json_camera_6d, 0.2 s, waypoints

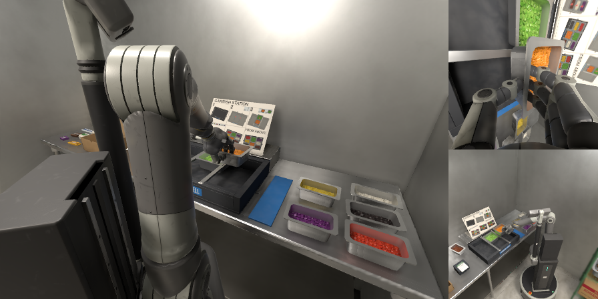R -1 21 912, 33 43 84, 36 -88 31, 0, tips 0 -11 174, 30 12 178, 0 11 179, -30 11 178. Base. Camera 572, 1 -92 -40
{"arm": {"position": [-0.001, 0.021, 0.912], "rotation": [-0.873, -0.204, 0.442, 0.363, -0.879, 0.311], "gripper": 0.000, "thumb": [0.000, -0.011, 0.174], "index": [0.030, 0.012, 0.178], "middle": [0.000, 0.011, 0.179], "ring": [-0.030, 0.011, 0.178]}, "base": [0.000, 0.000, 0.000]}

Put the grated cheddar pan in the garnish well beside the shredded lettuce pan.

{"arm": {"position": [-0.061, 0.020, 0.910], "rotation": [-0.873, -0.203, 0.443, 0.359, -0.882, 0.304], "gripper": 0.000, "thumb": [0.000, 0.011, 0.163], "index": [0.030, -0.004, 0.170], "middle": [0.000, -0.008, 0.170], "ring": [-0.030, -0.005, 0.171]}, "base": [0.000, 0.000, 0.000]}
